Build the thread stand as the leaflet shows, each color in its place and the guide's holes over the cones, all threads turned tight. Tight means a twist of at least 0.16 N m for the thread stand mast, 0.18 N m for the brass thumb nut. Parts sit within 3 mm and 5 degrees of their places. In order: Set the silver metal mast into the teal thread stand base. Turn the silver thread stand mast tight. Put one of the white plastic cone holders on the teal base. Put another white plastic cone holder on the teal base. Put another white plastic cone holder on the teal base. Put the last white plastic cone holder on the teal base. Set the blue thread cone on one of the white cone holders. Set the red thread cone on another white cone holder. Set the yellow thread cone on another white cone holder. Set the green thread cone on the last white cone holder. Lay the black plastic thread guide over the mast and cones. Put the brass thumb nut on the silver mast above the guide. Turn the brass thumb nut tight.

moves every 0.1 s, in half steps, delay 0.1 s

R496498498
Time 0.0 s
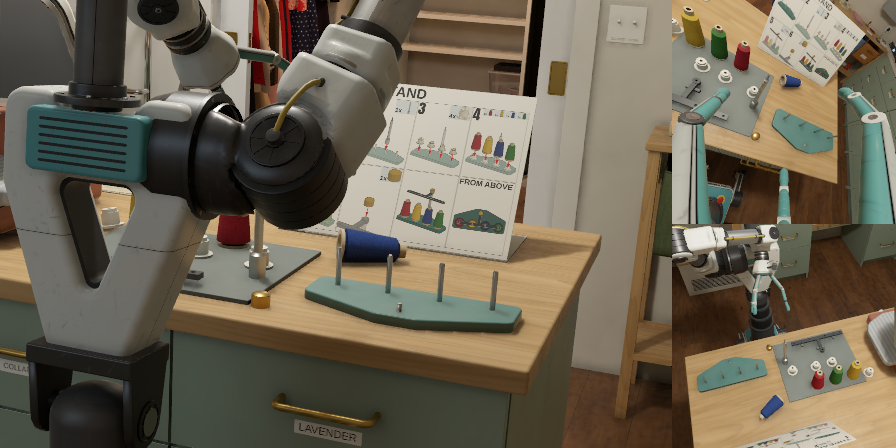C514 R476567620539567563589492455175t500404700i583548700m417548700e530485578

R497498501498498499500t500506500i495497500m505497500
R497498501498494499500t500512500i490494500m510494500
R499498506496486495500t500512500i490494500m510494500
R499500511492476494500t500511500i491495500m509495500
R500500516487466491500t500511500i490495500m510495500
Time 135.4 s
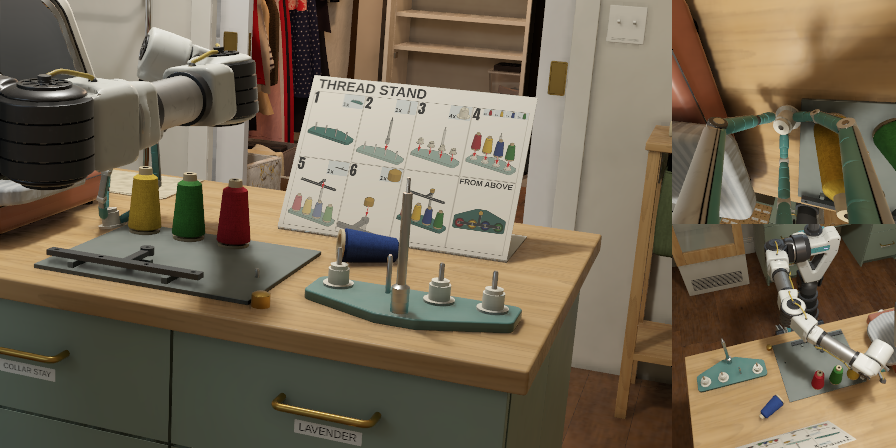C514 R407623721472595488561508422030t500479699i519511699m482511700e460555646

Rt500507498i490494497
Rm510495497
hold
hold
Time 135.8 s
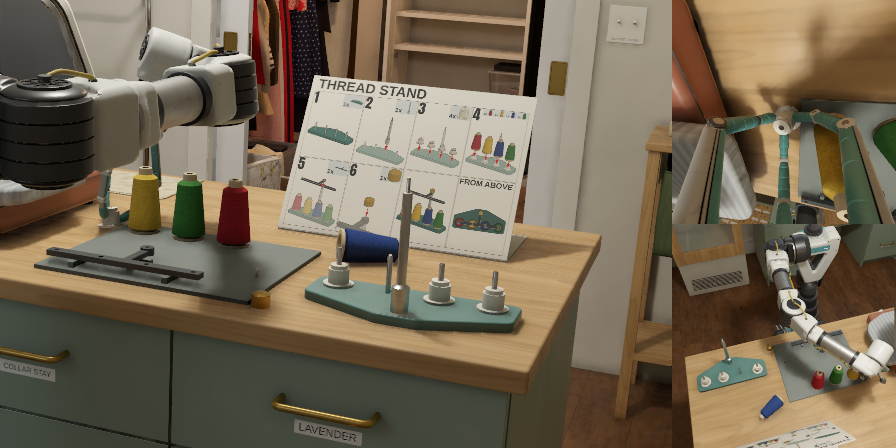C514 R407623721472595488561508422028t500480699i518510699m483510699e460555646

R500484500
R504468502
R509434505
R515404506
R520376509
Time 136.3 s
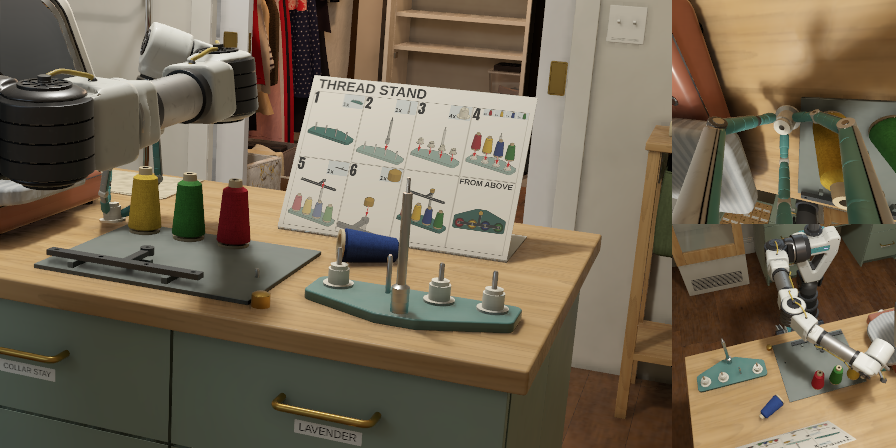C514 R408619721472595488561508422028t500480699i518510699m483510699e459553646

R526360507
R533354502498506499500
R539362491499514497500
R548398469499526493500
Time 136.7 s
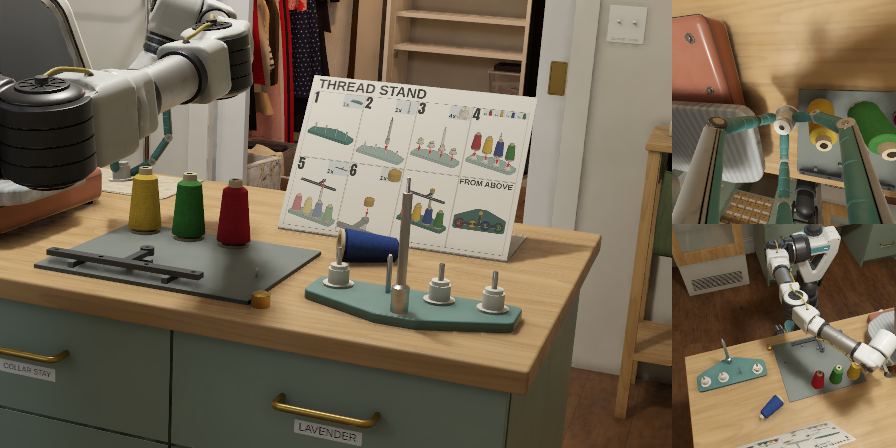C514 R412600723472595488561508421028t500480699i518510699m483510699e457544646

R554438450498538490500
R560472435498546487500
R558490429495550488500e598478435
R557498428495552488500
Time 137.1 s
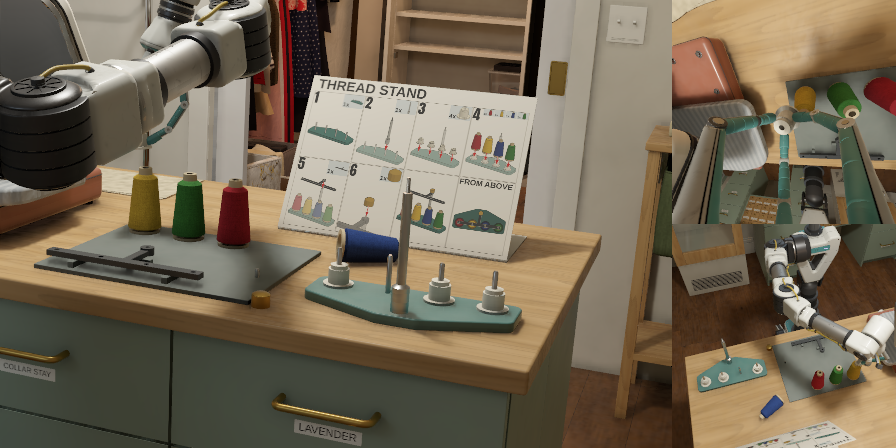C514 R420587717474596492547505412028t500480699i518510699m483510699e466536639

R555502427495552488500
R555502427496552486500
R555502427496552486500
R555502427498552487500
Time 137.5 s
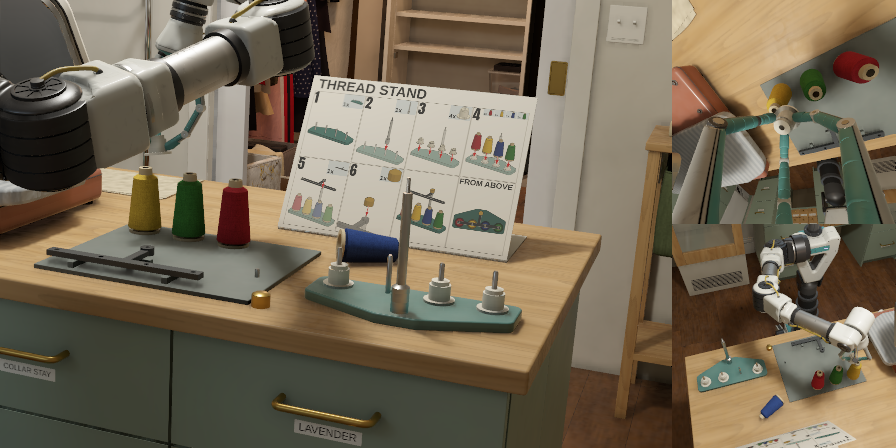C514 R430587707479598497521501402028t500480699i518510699m483510699e480533628

R557502428497552489500
R557504428495552488500i489495496
R556502430495552488500
R556502430496552486500
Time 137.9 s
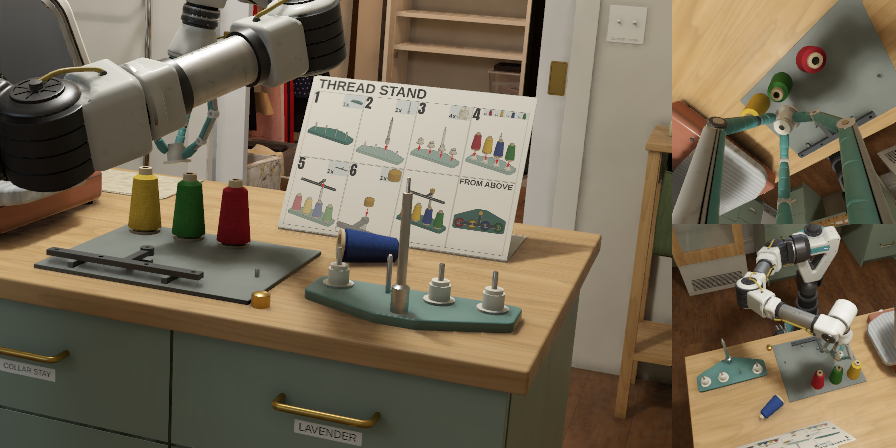C514 R439588696485599500493499400028t500480699i518510699m483510699e490531617

R557502431498552487500
R559502432498552487500e542492430
R560502435498552490500e540494429
R562502435498552490500
